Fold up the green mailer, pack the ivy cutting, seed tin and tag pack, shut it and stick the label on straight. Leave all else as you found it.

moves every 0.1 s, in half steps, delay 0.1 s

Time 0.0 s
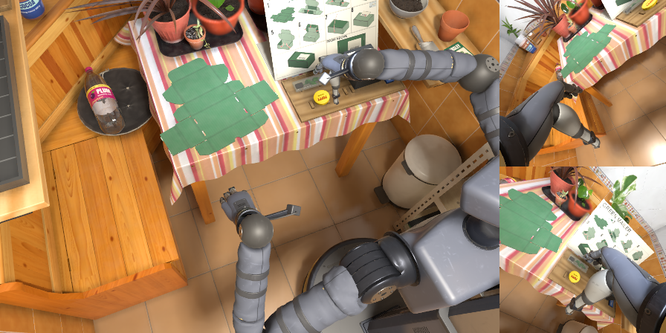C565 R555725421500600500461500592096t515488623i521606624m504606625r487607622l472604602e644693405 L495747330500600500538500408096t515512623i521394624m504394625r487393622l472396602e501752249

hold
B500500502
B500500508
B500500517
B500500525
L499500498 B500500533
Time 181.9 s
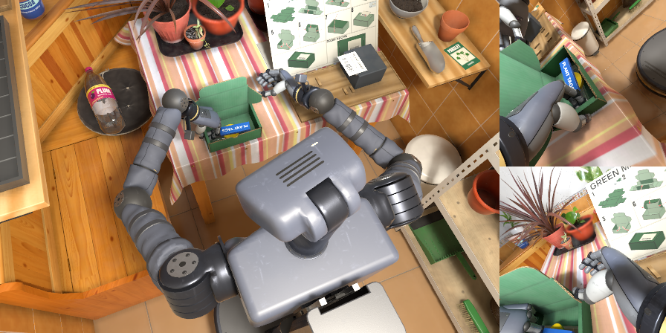C565 R507750439411546504505500600039t514520624i521574625m504574625r487575622l472576609e610750366 L463775407483598496406482471003t516466624i522447623m505448621r490457556l478458551e423733332

Rt502496500
R497504503
hold
Rt502496501
hold
R497504503500498500500i500501500r500501500
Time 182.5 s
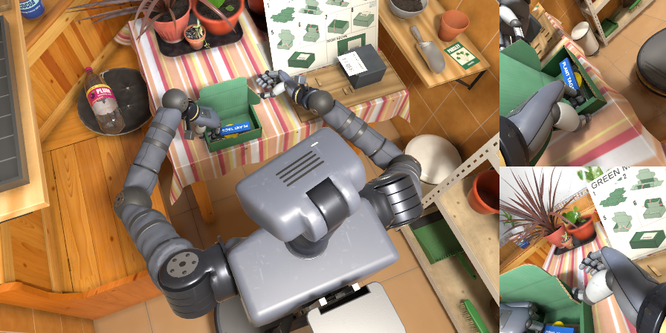C565 R507750438411545504505500600040t515519624i521574625m504574625r487575622l472577609e610751365 L463775407483598496406482471003t516466624i522447623m505448621r490457556l478458551e423733332

R492504496507486502500
R486504490511474502500t502496500m500501500l500501500
R479502491507466502500t502495500
R477502496502460499500
R477500502499462498500t501495500e502444551 L496534501
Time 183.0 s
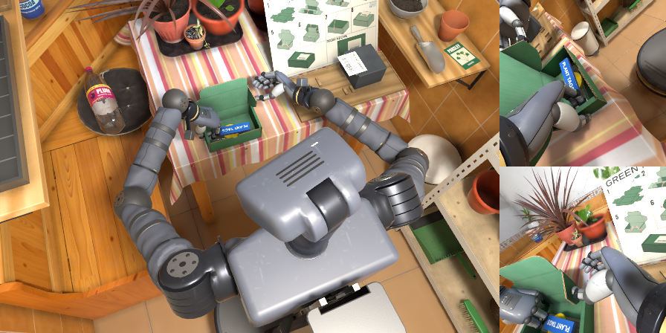C565 R504749435411544491487494599041t516519624i521575625m504575625r487575622l472577609e615744370 L463775407483598496406482471003t516466624i522447623m505448621r490457556l478458551e423733332

R476500505499464498500e478480534
R471500498499464498500
R470498499499466498500t500502500i500497500m500497500r500497500l501497500
R472498500499472498500t500505500
R474500499500480500500t500506500i500495500m500495500r500495500l500496500
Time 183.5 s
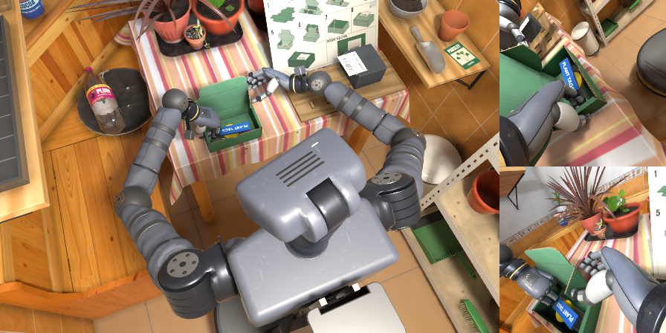C565 R498748433420546462454494589044t515515624i521574625m504575625r487575622l472577609e609738380 L463775407483598496406482471003t516466624i522447623m505448621r490457556l478458551e423733332

R476502498500488500500t500505500i500495500m500495500r500495500l500496500
R477502502t501502500i500499500m500499500r500495500l500494500
R483504506t502506499i500499499m500500499l500496500
R486506507
R488506509t502507499i500497500m500497500r500497500l500497500
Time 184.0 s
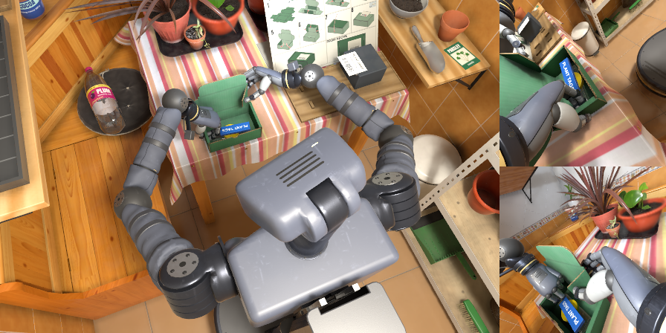C565 R493748431425546454445494583033t514522624i521569625m504570625r487568622l472569609e602739382 L463775407483598496406482471003t516466624i522447623m505448621r490457556l478458551e423733332

R490504508
R493504509
Rt501504500i500497500m500498500r500497500l500497500
Rt501504500
Rt501504500i500497500m500498500r500497500
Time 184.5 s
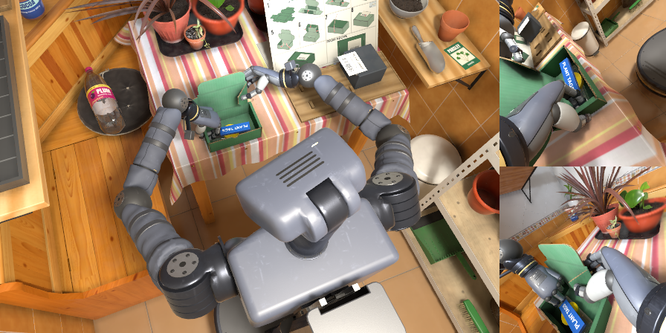C565 R491748432424546454445494583024t515527623i521566625m504567625r487564622l472566609e601739383 L463775407483598496406482471003t516466624i522447623m505448621r490457556l478458551e423733332

Rt501506499i500496499m500497499r500497500l500498500
Rt501507499i500495499m500497499l500498500
R495504504t501508498i500495499m500497499r500498500l500497500
R493504505t501508498i500494499m500497500
Rt501509498i500494499r500498500l500498500
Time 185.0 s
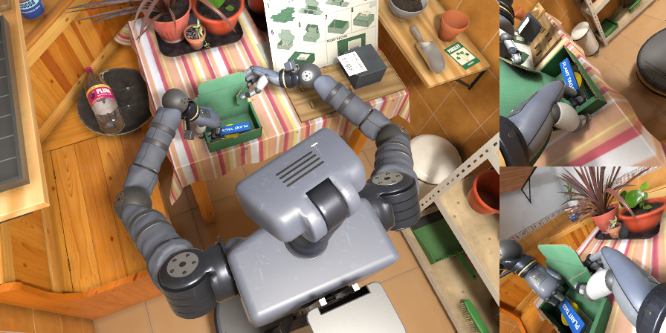C565 R491748432424546454445494584017t515531623i521563625m504563624r487560622l472562609e601739383 L463775407483598496406482471003t516466624i522447623m505448621r490457556l478458551e423733332

Rt501509498i500494499m500497500
R497504503t501510497i499494498m500497499r500498500l500498500
Rt501510497i499493498m501496499r500498500l500498500
Rt501509497i500493498r500498500l500498500
Rt501509497i500493498m500497500r500498500
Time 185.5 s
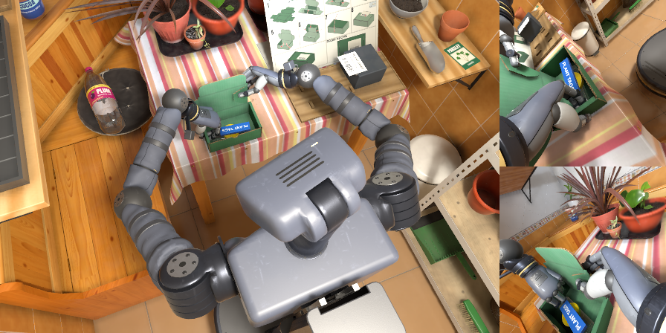C565 R490748432424546454445494584005t515538622i520558624m504558624r487557622l472559609e600739383 L463775407483598496406482471003t516466624i522447623m505448621r490457556l478458551e423733332

Rt501511497i500492498r500498500l500498500
Rt501512496i499491497m500497499
Rt501514495i499489497m500496499r500498500l501498500
Rt501516494i499488496m500495498r500498500l501498500
Rt502517493i500487495
Rt502519493i500487495m501495498r500498500l500498500
R496508508t502520492i500486495m501494498
R495510510t502521491
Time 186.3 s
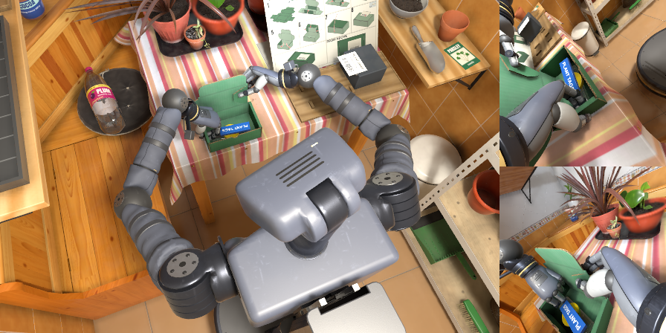C565 R491747432424546454446494584002t515539623i521557625m504555624r487553622l473554609e601739383 L463775407483598496406482471003t516466624i522447623m505448621r490457556l478458551e423733332

R495510508t502523490i499484494m500493497r501495498l500499500
Rt501524489i498484493
Rt501525489i498483493
Rt501525488
hold
L496530500497502499500
L493522498499506492500
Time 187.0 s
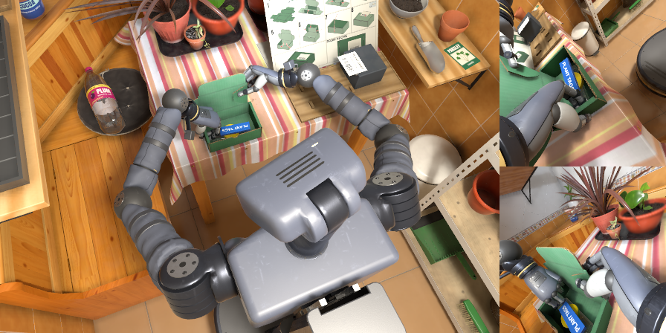C565 R490747433424546454446494584002t516539623i520556625m504554624r488551622l472553609e600739383 L463775407483598496406482471003t516466624i522447623m505448621r490457556l478458551e423733332

L492512496501510485500
L492504496502512482500
L494502496501510487500t501484494i499506498m500504498
L497502497t500499500i500502499m500501499
Rt500524489i500482492m500493496r500499499 L497496499500502496500t500503500i500501499m500500499
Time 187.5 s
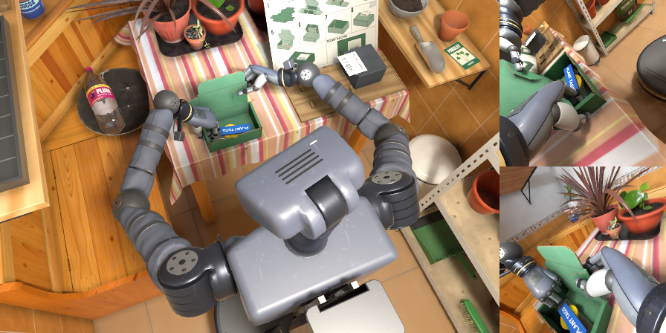C565 R490748433424546454446494584001t516539623i520557625m504554624r488551622l472553609e600739383 L463774407494600499403494478004t517464624i522444624m505446622r490457556l478458551e422735330

L497482499500500494500t499503500i500500499m500499499
L497464499502500493500t499501500i500502499m500501499
L500450496502500495500t500502500i500501499m500500499
L506446493503498497500t500507500i500494500m500492501r500501502l500501501
L511444494503494497500t499507500i500490501m501488503r500502506l501503503e484482497
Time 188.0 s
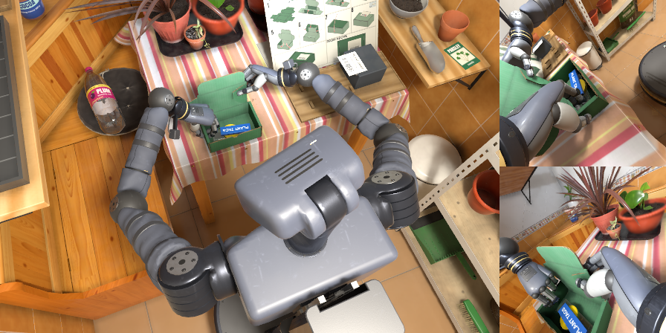C565 R490747433424546454446494584001t516539623i519557625m503554624r488551621l472553609e600739383 L463768406499600500402499479009t516467624i523442624m505444622r490457556l478458551e420733330

L518452497507486497500m501491503r500501504l500501504
L527472503515472499500i501496501m501496502l500501503
Rt499524489 L533488507519462499500r500501505l501501505
R500512500 L536494510520460497500
L529496510518468497500r500501504l501500504
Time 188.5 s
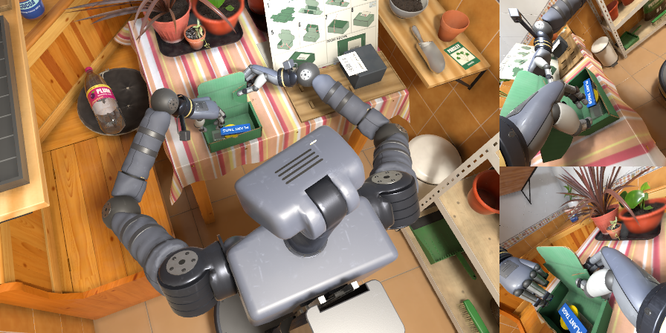C565 R490747433424546454446494584001t515539623i519556625m503554624r488551621l472553609e600739383 L469757406499599511409504460026t515474624i524433625m506433625r490459561l478461556e416734325

L517498506510482498500m500499500r500500502
L505500502504494499500
hold
hold
hold
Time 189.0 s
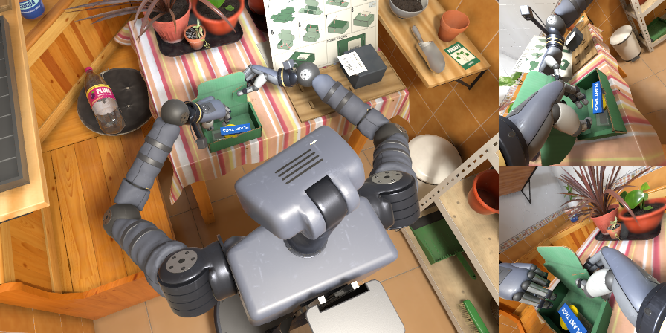C565 R490747433424546454446494584001t515539623i519556625m503554624r488551621l472553609e600739383 L473756408499598519416509447027t515474624i524433625m506432625r490460566l479461560e416737322

hold
Rt498523489m501492496r500499500
L499504503
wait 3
Lt503498501i500496501m500500501
Lt524488499i501481501m500488504r500500502l500500501
Lt545469487i503451492m500464504r499493531l500500513
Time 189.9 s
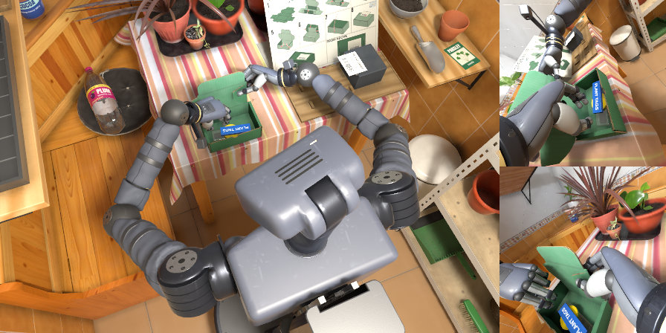C565 R490747433424546454446494584001t515539623i519556625m504554624r487551622l472553609e600739383 L473756408499598519416509447027t518473625i524430626m506432626r490460566l479461560e417737322

Lt546451471i502440481m499435490r494454554l493483538
Lt523443458i501450475m498438480r494409535l483442539
Rt497523490i501482492 Lt493450462i500476483m498454474r494409500l481421510
Lt488471476i500492492r496444478l485441489
Lt495491492i500497496m500497497r500487491l496477488
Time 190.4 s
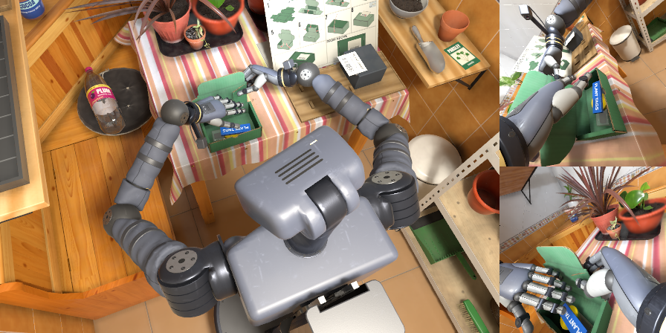C565 R490748433424546454446494584002t515538623i522556625m504553624r487551622l472553609e600739383 L473756408499598519416509447031t563402578i526361603m504351607r483368609l460394598e417737322

Rt496524489i497485493r500501500 Lt500504505i501504504m500524516r501506505l500494495
Lt495512514i502516513m500579518r503547519l503516510
Rr501497498 Lt484517517i502522517m501603477r506590495l512559509
Ri500483493 Lt474518512i501524514m501577441r506586455l518578477
Lt480512506r501548443l514556454
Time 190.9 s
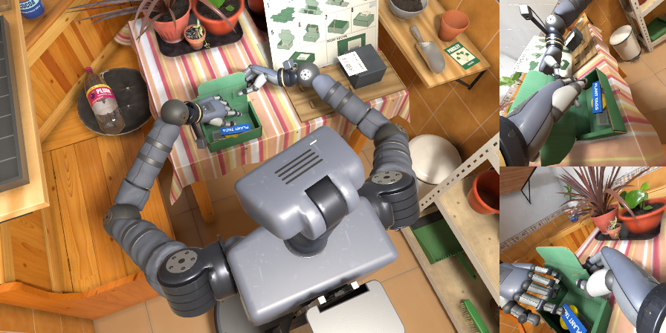C565 R490748433424546454446494584001t515538623i520556625m504553624r488551621l472553609e600739383 L473756408499598519416509447000t548412592i529379616m505449605r490437613l467426604e417737322

R499510498t496524489r500499499 Lt489505502r501510461l509518459
Ri497485493r500499500 Lt498502500m500499493l503501485
Lt500502500r500499494l501499495
Lr500500498
L515504505494504502500r500500499
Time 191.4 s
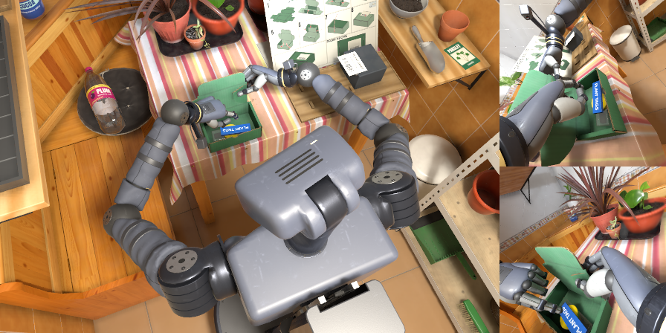C565 R490748433424546454446494584001t516538623i522556625m504553624r488551621l472553609e600739383 L473756408499598519416509447000t533421594i529390621m505460564r490462560l478463556e417737322

L547510517482514509500l500500499
L567518524474520512500l500500499
L559526521476518511500
L538534511486512507500
L517540504
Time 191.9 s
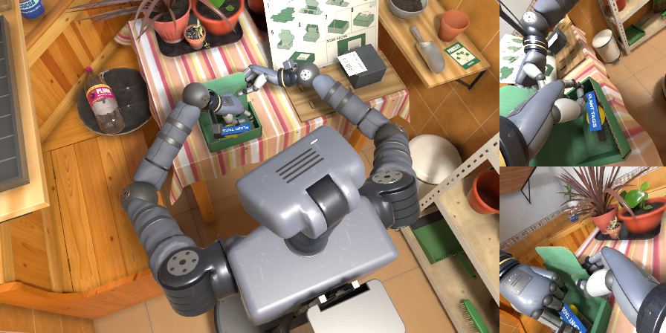C565 R490748433424546454446494584001t516538623i522556625m504553624r488551621l472553609e600739383 L485761411492600503409494458000t533422595i529390621m505459564r490463559l478462555e427733336

L504542500
L500538500500500500500
L496526501
L490512502
Rt495524489i498484493m501492496 L485504501
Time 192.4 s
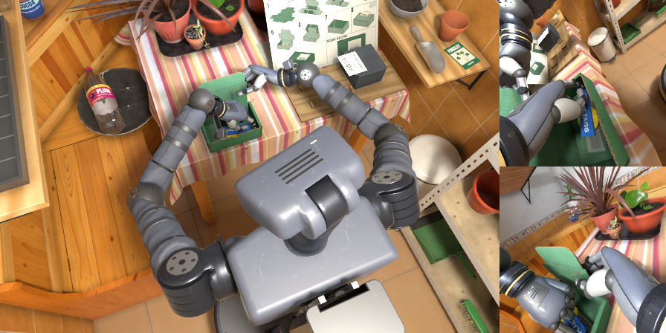C565 R490748433424546454446494584001t516538623i522556625m504553624r488551621l472553609e600739383 L486770411491600502409493459000t533422595i529390621m505459564r490463559l478462555e430736336

L484500502
L482500504
L483500506
L483500506
L484500504
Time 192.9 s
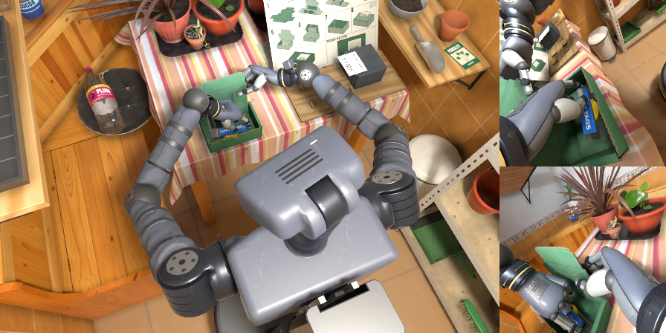C565 R490748433424546454446494584002t516538623i523556625m505553624r488550621l472553609e600739383 L482770412492600502409493459000t533422595i529390621m505459564r490463559l478462555e428735335

L488496502
L498486501
L495466493
L476438481
L448430468502496493500
